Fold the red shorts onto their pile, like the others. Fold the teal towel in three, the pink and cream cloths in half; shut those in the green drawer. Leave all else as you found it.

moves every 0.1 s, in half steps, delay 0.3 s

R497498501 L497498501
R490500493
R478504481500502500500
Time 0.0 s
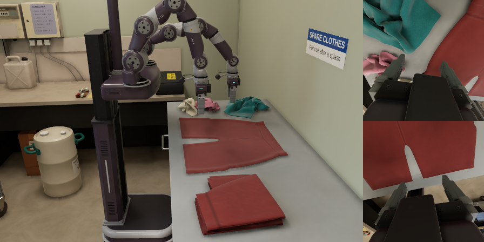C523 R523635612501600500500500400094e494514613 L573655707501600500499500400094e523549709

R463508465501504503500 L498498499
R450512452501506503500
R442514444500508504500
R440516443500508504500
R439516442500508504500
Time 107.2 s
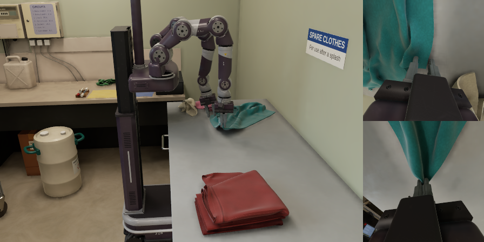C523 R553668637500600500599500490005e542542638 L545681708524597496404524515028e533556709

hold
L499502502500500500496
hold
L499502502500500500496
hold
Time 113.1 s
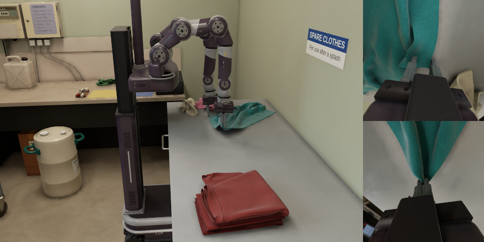C523 R553668637500600500599500490005e542542638 L546682708512599499402513512036e535555710

L499508502499500502494
hold
L499508502501500503494
hold
L496510503501500503494
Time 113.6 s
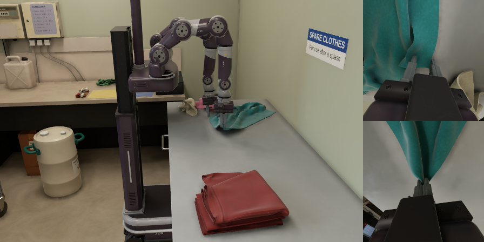C523 R553668637500600500599500490005e542542638 L546682707513599498402513512030e535555711

hold
L495510502499500502494
hold
L494510504501500503494
hold
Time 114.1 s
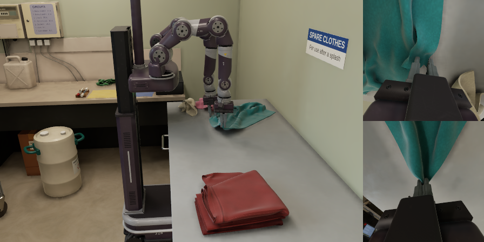C523 R553668637500600500599500490005e542542637 L547681707514599498402514512016e535555710

L491512505500500504496
hold
L489512504500500504497
hold
hold
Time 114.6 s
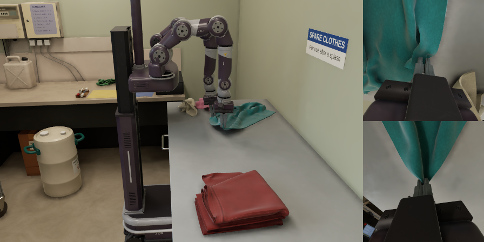C523 R553668637500600500599500490005e542542637 L548681707514599498402514512007e535555711

hold
hold
L491506505501500507500
L491500505503500512500
L494494504504500515500
L492488503503500517500
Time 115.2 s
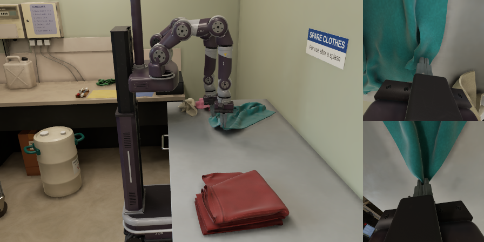C523 R553668637500600500599500490005e542542638 L547681707513599498402514512000e535555711

L490490502500500513500
L486496502500500509500
L482500500500500504500
L479502501
L484508501
